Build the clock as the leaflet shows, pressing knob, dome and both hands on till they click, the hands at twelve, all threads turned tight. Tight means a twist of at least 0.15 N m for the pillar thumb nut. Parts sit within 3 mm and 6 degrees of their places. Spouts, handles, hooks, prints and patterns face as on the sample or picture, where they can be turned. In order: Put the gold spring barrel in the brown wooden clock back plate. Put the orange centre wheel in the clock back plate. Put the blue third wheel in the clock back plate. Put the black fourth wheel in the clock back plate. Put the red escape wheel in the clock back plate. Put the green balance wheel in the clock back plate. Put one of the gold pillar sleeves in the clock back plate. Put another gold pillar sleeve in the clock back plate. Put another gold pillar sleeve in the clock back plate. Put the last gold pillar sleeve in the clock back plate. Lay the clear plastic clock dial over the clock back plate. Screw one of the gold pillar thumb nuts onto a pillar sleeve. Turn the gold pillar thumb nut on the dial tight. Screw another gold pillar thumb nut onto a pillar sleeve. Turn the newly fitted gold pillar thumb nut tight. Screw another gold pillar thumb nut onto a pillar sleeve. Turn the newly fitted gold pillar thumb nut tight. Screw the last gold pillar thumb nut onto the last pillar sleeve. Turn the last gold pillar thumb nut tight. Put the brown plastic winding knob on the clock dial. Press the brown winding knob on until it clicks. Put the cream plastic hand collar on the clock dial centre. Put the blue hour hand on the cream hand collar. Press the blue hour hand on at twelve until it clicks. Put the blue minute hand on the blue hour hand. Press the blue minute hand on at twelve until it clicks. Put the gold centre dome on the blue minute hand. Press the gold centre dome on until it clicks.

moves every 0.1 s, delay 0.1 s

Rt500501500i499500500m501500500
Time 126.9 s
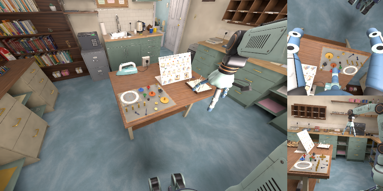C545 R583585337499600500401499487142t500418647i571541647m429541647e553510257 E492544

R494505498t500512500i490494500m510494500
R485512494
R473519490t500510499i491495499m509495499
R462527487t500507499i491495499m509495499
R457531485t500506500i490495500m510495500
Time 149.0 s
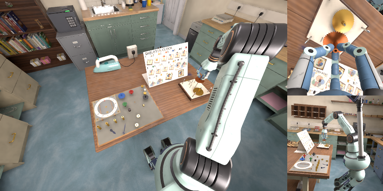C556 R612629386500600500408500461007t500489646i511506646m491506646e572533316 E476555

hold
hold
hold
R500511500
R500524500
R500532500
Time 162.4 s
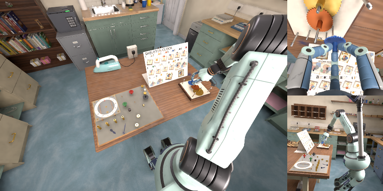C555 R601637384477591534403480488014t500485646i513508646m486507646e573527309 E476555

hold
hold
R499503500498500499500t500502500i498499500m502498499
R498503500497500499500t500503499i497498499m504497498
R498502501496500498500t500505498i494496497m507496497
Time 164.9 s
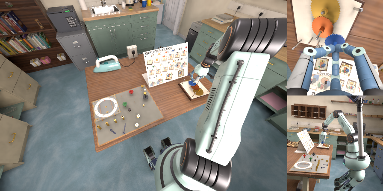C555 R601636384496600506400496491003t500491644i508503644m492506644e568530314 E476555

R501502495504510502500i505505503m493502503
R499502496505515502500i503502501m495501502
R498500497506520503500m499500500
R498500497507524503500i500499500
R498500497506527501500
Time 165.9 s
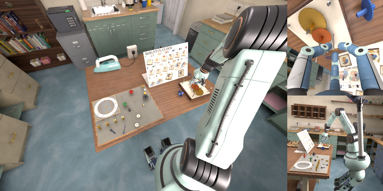C556 R600637381504597523423488562016t500484647i514508647m486508646e563523307 E476555

R495500502500526500500
R496500502500524500500
R497500502500520500500
R498500502500516500500
R499500502500511500500
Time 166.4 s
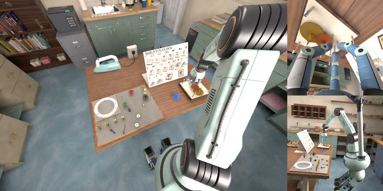C556 R598637382514597519459488590016t500484647i514508647m486508646e560523308 E476555

R499500501500507500500
hold
hold
hold
hold
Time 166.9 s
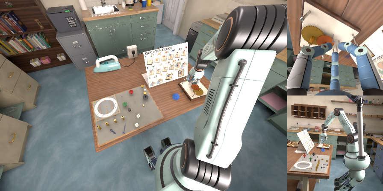C556 R597637383517597517470488595016t500484647i514508647m486508646e559523309 E476555

hold
hold
hold
hold
hold
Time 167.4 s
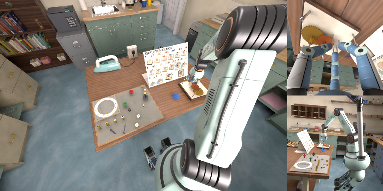C556 R597637383517597517470488595016t500484647i514508647m486508646e559523309 E476555

hold
hold
hold
hold
R497495498499498500500
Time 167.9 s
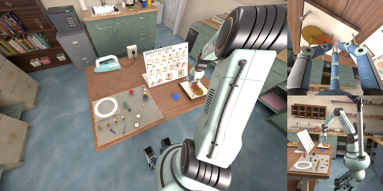C556 R597637383517597517470488595016t500484647i514508647m486508646e559523309 E476555

R492490494498494500500
R481491486494484501500
R469496479490474502500
R462504475489468503500
R462511474489467504500
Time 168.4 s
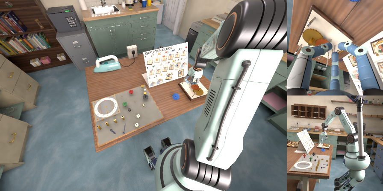C555 R589634377512599513449495586016t500484647i514508647m486508646e556520305 E476555

R463516474490468505500
R467518478492472505500
R477517484495480504500
R487514491497489502500
R495508496
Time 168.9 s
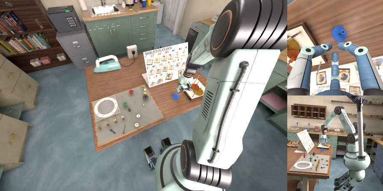C556 R571642365501600501412500548016t500484647i514508647m486508646e552519304 E476555

R499502499499499501500
R500500500
R500500501500500500500
R499501499500498500500t500506500i495497500m504498501
R494505491500488500500
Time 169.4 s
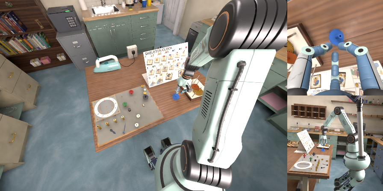C556 R569644364500600499410500544016t500484647i514508647m486508646e551520305 E476555

R488509483500477500500m504498500
R485510480500474500500t500504498i494497497m505497497
R486509482500476500500t500500499i499500499m502499499
R491506489500485500500t500499500
Rt500499501
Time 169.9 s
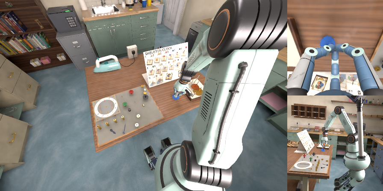C556 R563648356500600500400500509002t500491646i508504646m492505646e549518303 E476555

hold
hold
R500512500500500500500
R500523500
R501522501
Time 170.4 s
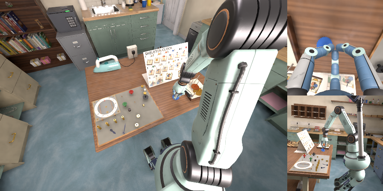C555 R562652355500600500400500505004t500490647i509505646m491505646e549521306 E476555

R502514503
R503510505
R504509507
R504506506
R502501503
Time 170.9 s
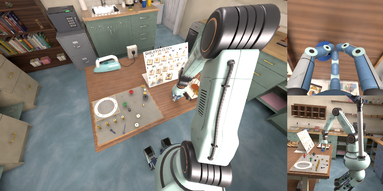C556 R564659357500600500400500505004t500490647i509505646m491505646e550524311 E476555

R501498502
R502497503
R502497503
R502498502
R501498502
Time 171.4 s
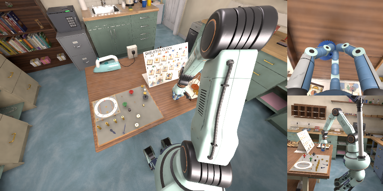C556 R565659359500600500400500505004t500490647i509505646m491505646e551525311 E476555

R501498503
R502498503
R502498503
R501499503
R501499502
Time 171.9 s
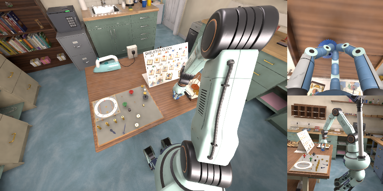C556 R566657360500600500400500505004t500490647i509505646m491505646e551525311 E476555

R502499502
R502499502
R501499502
hold
R501500501
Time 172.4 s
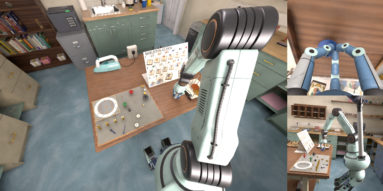C556 R566657361500600500400500505004t500490647i509505646m491505646e551525311 E476555

R501499501
R499497498
R497493496
R499484499
R501477502
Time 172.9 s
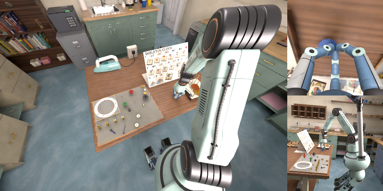C556 R566655361500600500400500505004t500490647i509505646m491505646e551524310 E476555

R501483502
hold
hold
hold
R503499504500499500500t500488500i510506500m489506500
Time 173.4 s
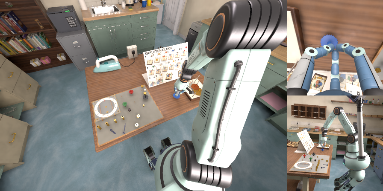C556 R566649361500600500400500505004t500490647i509505646m491505646e551521306 E476555

R505498508
R507502510500499500500
R507506511500499500500
R504505507
hold
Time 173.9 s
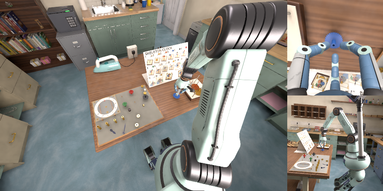C556 R569650365500600500400500503027t500478647i519511646m481511646e552523309 E476555

hold
hold
hold
R501507499t500505500i497498500m504498500
R501513499
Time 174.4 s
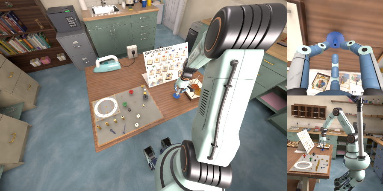C556 R569650366500600500400500503028t500478647i519511646m480511646e552524309 E476555

R500516499t500505500i496498500m504498500
R500514500t500505500i496498500m504498500
R500509500t500505500i496498500m504498500
R500503500t500505500i496498500m504498500
Rt500505500i496498500m504497500
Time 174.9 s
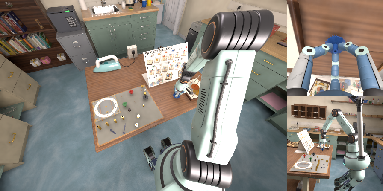C556 R570657366500600500400500503014t500487647i513508646m486508646e553527313 E476555

Rt500505500i496498500m504497500
Rt500500499i498499500m500499500
Rt500504497i496497497m504497497
R500499500500499501500t500507496i492495495m509495495
R502491501t500510495i490494493m512494493
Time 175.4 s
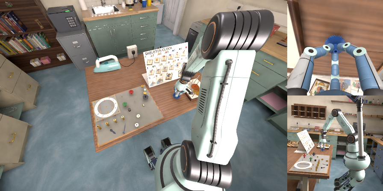C556 R570657365500600500400500503009t500489646i511507646m488507647e553527313 E476555

R506481504500497500500t500506497i493496496m508496496
R518474512500491499500
R530472519500484500500
R538473524500479500500t500507497i491495495m509495495
R542475526500477500500t500508497i490494495m510495495
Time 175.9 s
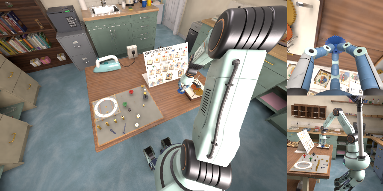C556 R579645371500600500401500485008t500490646i511507646m489506646e556525311 E476555

R543476527499477500500t500508496i490494494m510495494
R542480527500479500500
R534491522500486499500
R524502515500493499500
R512504507
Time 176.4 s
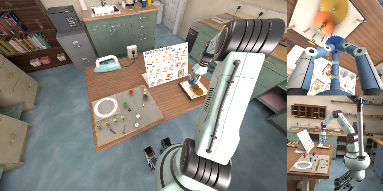C556 R601636385500600499413499451007t500490646i511507646m489507646e567533317 E476555

hold
hold
hold
hold
hold
R501503500
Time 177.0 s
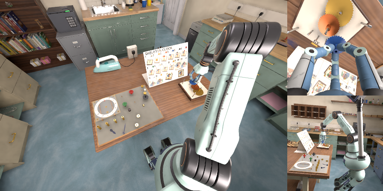C556 R602637385500600500413500451007t500490646i511507646m489507646e568533317 E476555

R502506500
R501506501
R499505501
R499505501
R500504500
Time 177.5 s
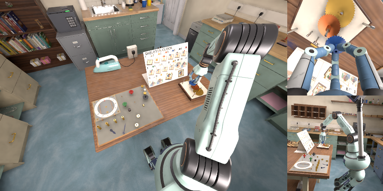C556 R602639386500600500413500451007t500490646i511507646m489507646e568534318 E476555

hold
hold
hold
hold
R500509500
R499517499
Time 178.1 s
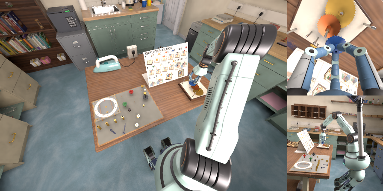C556 R602640386500600500413500451007t500490646i511507646m489507646e568535319 E476555

R499519500
R500516500
R500513500
R499509500
R499505500
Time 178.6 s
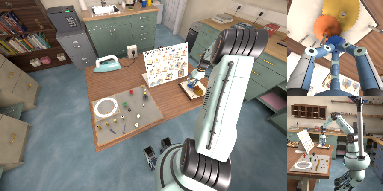C556 R602649386500600499413500451007t500490646i511506646m489507646e569538321 E476555

hold
hold
R500500500500498501500t500504498i494497497m505498498
R500500500500497501500t500501500i500500501m501500500
Rt500498500i502501500m498501500
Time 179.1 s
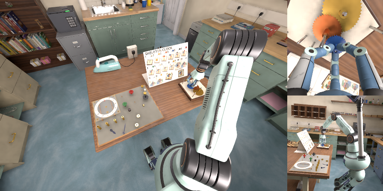C556 R602650386500600500414499449008t500489646i512506646m489506646e570539322 E476555

Rt500496500i503502500m497502500
Rt500493500i505503500m495503500
Rt500493500m495503500
Rt500496500i502501500m498501500
R500497500t500495500i503502500m496502501
